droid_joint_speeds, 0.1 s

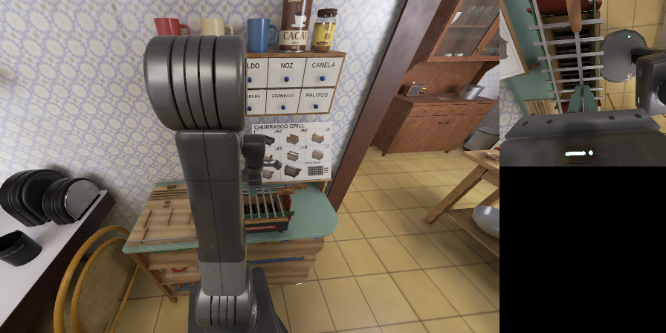R joints 14 17 106 1 57 -96, 389 -147 235, 0 1 -100, -99 15 0, 5. Torso joints 494. Base. Camera -85 -20 749, 77 -18 -61, -23 -97 0

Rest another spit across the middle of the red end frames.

[0.52, 0.33, -0.33, 0.00, 0.00, -0.52, 1.00, 0.000, 0.000, 0.000, 0.00]
